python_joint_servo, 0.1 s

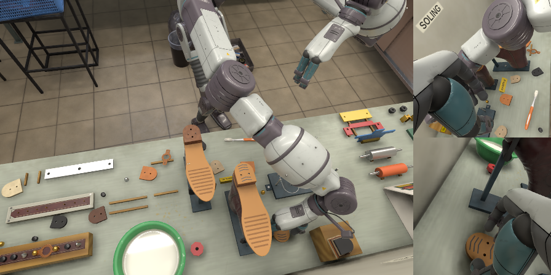R joints 116 20 -114 43 77 -96 149, 936 -359 16, 16 -9 -98, -51 -86 0, 35, tips 23 19 140, 23 96 142, 9 54 92. L joints 106 17 -49 107 81 -92 9, 621 -128 373, -1 0 -100, -29 96 0, 31, tips 22 -32 153, 29 -83 155, 5 -84 154. Torso joints 406. Base. Camera 909 -685 909, -41 30 -86, 54 84 3
right.servo_j([2.032, 0.354, -1.988, 0.758, 1.349, -1.671, 2.601])
right.gripper.move(0.035)
right.move_thumb(0.023, 0.019, 0.140)
right.move_index(0.023, 0.096, 0.142)
right.move_middle(0.009, 0.054, 0.092)
left.servo_j([1.853, 0.304, -0.855, 1.865, 1.413, -1.608, 0.150])
left.gripper.move(0.031)
left.move_thumb(0.022, -0.032, 0.153)
left.move_index(0.029, -0.083, 0.155)
left.move_middle(0.005, -0.084, 0.154)
torso.move(0.406)
base.move(0.000, 0.000, 0.000)

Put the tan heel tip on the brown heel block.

right.servo_j([2.024, 0.352, -1.986, 0.752, 1.346, -1.666, 2.601])
right.move_thumb(0.023, 0.020, 0.140)
right.move_index(0.023, 0.096, 0.141)
right.move_middle(0.009, 0.054, 0.093)
left.gripper.move(0.030)
left.move_thumb(0.021, -0.032, 0.153)
left.move_middle(0.006, -0.084, 0.155)
